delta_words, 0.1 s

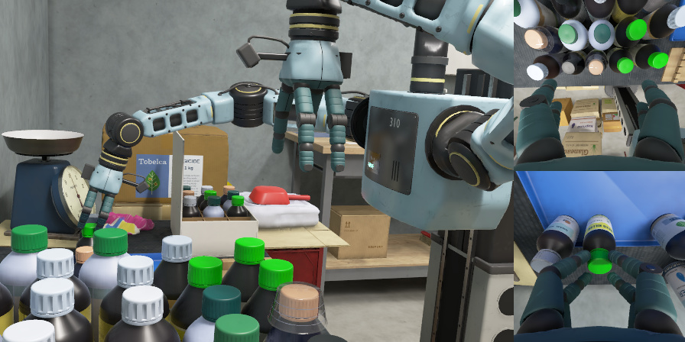R -348 341 1133, -30 95 -8, 24 0 -97, 23, tips 19 -19 131, 19 20 131, -19 20 131, -19 -19 131. L 65 89 651, 0 100 0, -21 0 98, 112, tips 19 66 131, 19 -66 131, -19 -66 131, -19 66 131. Base. Camera 1226, 1 18 98, 100 -6 0

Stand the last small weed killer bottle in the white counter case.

R down 17 away 1 tipaway 0 close 9t500505500i500495500m500495500r500506500 L right 0
